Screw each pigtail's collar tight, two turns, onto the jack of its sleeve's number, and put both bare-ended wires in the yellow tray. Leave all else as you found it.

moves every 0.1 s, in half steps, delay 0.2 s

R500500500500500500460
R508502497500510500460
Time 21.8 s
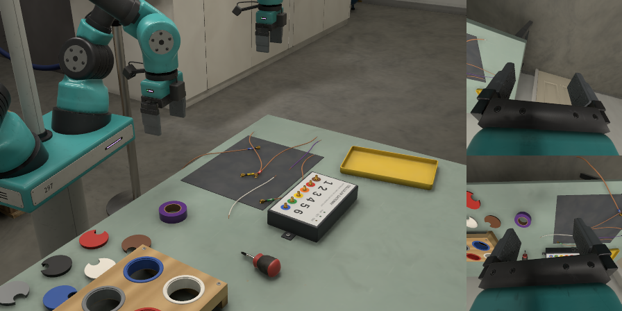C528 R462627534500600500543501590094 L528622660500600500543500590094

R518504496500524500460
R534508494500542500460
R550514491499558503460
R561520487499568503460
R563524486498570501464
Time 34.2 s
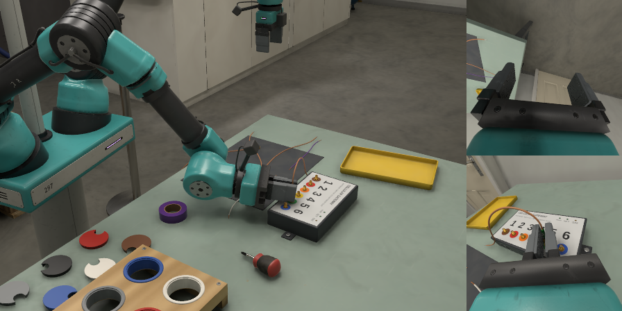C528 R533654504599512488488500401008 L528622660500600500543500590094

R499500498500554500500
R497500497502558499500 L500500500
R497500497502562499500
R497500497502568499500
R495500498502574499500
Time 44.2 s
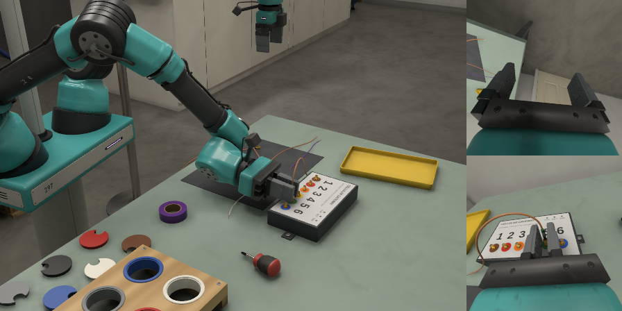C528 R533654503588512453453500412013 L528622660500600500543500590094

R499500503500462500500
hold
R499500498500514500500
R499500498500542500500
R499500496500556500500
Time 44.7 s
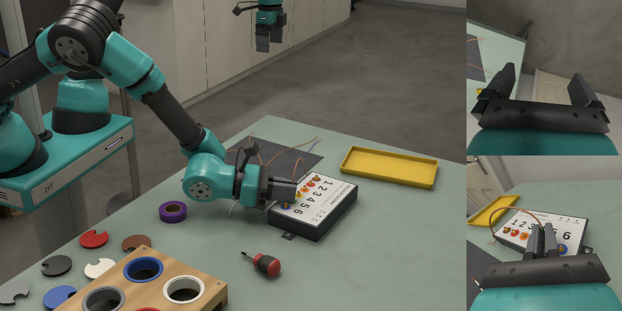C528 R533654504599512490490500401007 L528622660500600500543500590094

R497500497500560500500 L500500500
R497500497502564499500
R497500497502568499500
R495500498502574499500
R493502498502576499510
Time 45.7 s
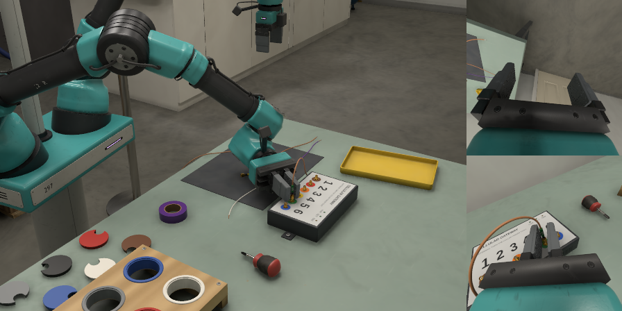C528 R531654502544512411410500456013 L528622660500600500543500590094

R504500505500426500500
R502500506500432500500
R501500504500436500500
R501500502500440500500
R499502504500444500487
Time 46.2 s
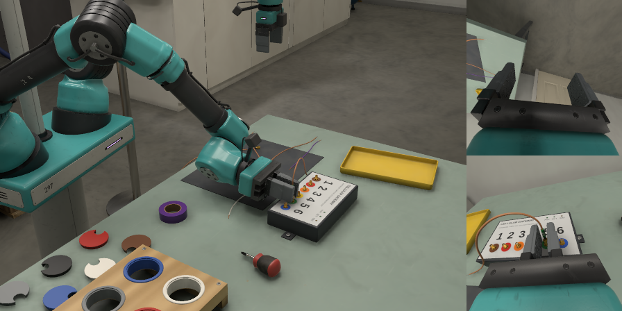C528 R533654503588512453453500412013 L529622660500600500543500590094

R499502504500462500500
hold
R499500498500514500500
R499500498500540500500
R499500496500554500500
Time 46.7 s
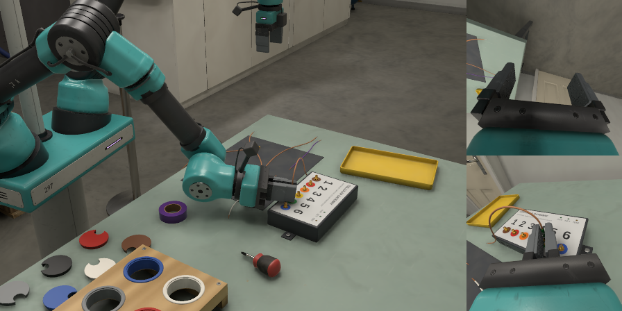C528 R533654504599512489489500401007 L529622660500600500543500590094

R499500496500560500500 L500500500
R497500497502564499500
R497500497501568497500
R495500498501574497500
R495500498502580499500
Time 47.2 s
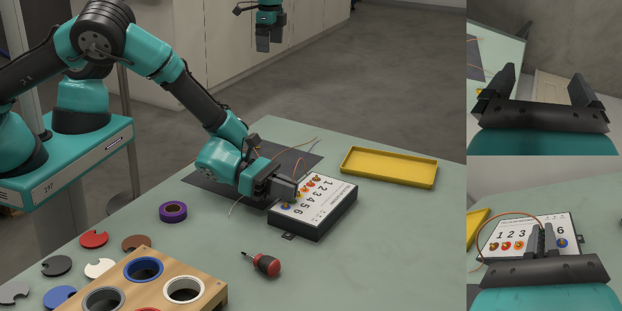C528 R533654503582512444443499418007 L529622660500600500543500590094

R494502500502556499500
hold
hold
R500500500501466502510
R503500501500432500506 L500500500
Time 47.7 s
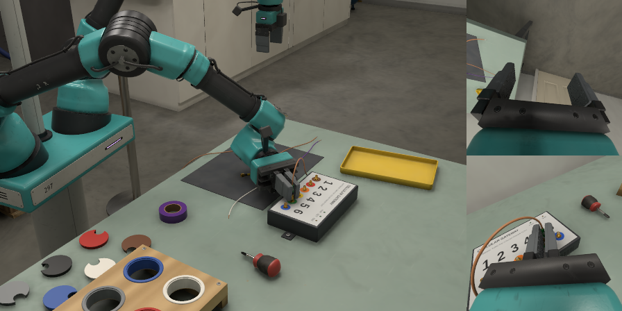C528 R532654502543512410410501457007 L529622660500600500543500590094

R503500501500422500500
R501502504500428500500
R501500504500432500500
R501500504500438500500
R499500504500440500500
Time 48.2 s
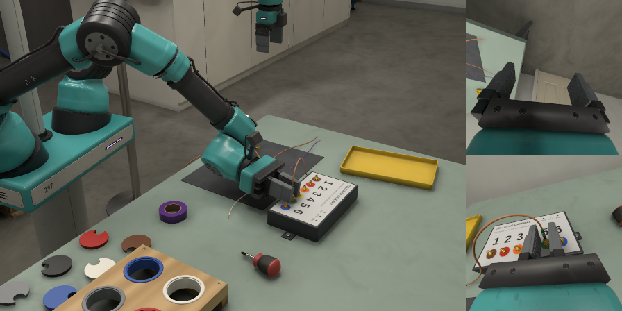C528 R533654503582511443443500418017 L529622660500600500543500590094

R499500504500446500487
R499502504500462500500
hold
R497500499498514501500
R499500498499540503500
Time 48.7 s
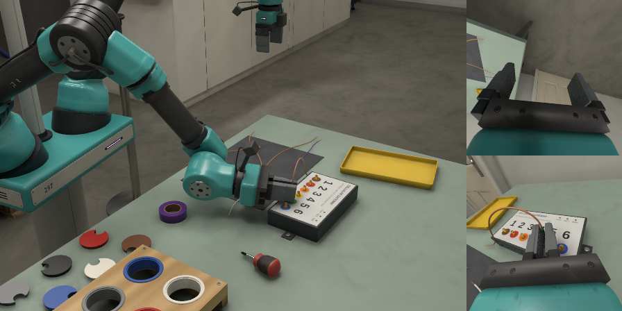C528 R533654504599511488488501401008 L529622660500600500543500590094

R499500496501556502500
R497502497502560499500 L500500500
R497502497502562499500
R495502498502566499500
R495502498502574499500
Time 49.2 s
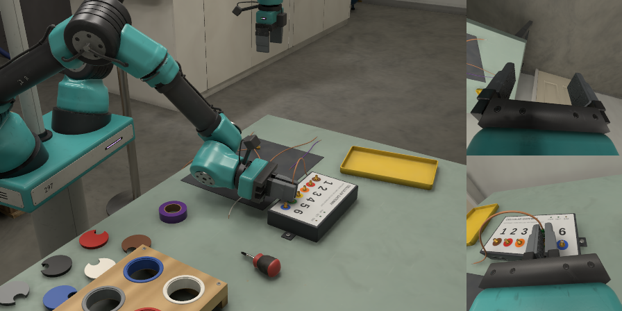C528 R533654503588512454454499411007 L529622660500600500543500590094

R493502498502576499510
R494502500502552499506
R496502501502518499500
R498502501500472500500
R501500502500436500500 L500500500
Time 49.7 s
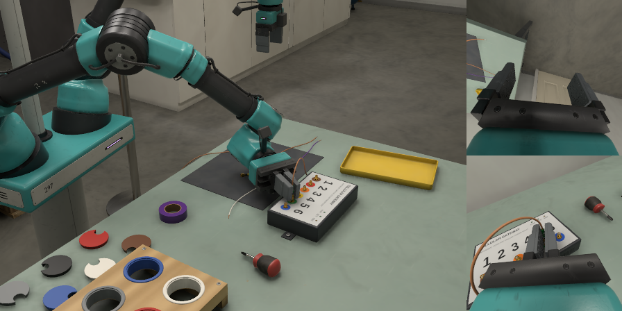C528 R532654502545512412411500455007 L529622660500600500543500590094

R501500502500424500500
R501500504500426500500
R503502503500432500500
R501500504500438500500
R501500504500440500500
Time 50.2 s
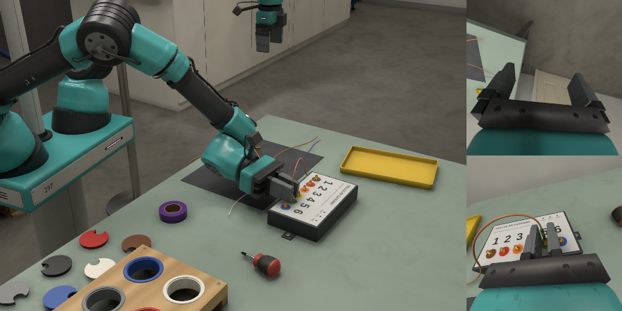C528 R532654503578512438438500422013 L529622660500600500543500590094

R499500504500444500487
R499502504500462500500
hold
R499500498500514500500
R499500498500542500500
